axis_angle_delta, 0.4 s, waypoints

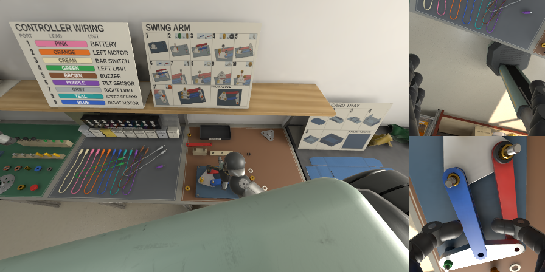R 311 -157 870, 7 6 -100, 95 -32 5, 30, tips 0 -25 129, 23 103 129, 0 23 131, -23 98 134. L 361 428 1342, 0 0 -100, 0 -100 0, 126, tips 0 76 145, 23 -74 147, 0 -74 147, -23 -74 147. Base. Head -13 56. Camera 122 -15 1577, 54 -13 -83, -22 -97 0

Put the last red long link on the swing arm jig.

right position: 6.1 1.5 3.0; rotation: 0.11 -0.55 -0.83 17.6; gripper: 3.1; thumb: 0.0 0.0 0.0; index: 0.0 -0.1 0.0; middle: 0.0 0.0 0.0; ring: 0.0 0.5 -0.5
left position: 0.0 0.1 0.0; rotation: 0.36 -0.93 -0.01 0.1
base: 0.0 0.0 0.0
head: 0.1 0.0
